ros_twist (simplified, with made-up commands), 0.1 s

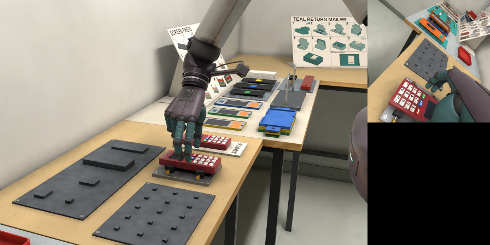R 476 -70 54, 0 0 -100, 1 100 0, 65, tips 15 7 124, 24 86 125, 6 86 126, -10 42 57, -22 42 51. Base. Camera 195 695 385, 35 -88 -31, -93 -37 1

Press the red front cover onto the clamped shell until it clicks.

twist: {linear: {x: -0.087, y: 0.020, z: 0.213}, angular: {x: -0.01, y: 0.01, z: -0.73}}
gripper: {position: 0.096}
thumb: {thumb_x: 0.000, thumb_y: -0.021, thumb_z: -0.009}
index: {index_x: 0.000, index_y: 0.000, index_z: 0.000}
middle: {middle_x: 0.000, middle_y: 0.022, middle_z: 0.001}
ring: {ring_x: 0.000, ring_y: -0.004, ring_z: 0.044}
little: {little_x: -0.001, little_y: -0.003, little_z: 0.012}
cmd_vel: {linear: {x: 0.000, y: 0.000}, angular: {z: 0.00}}
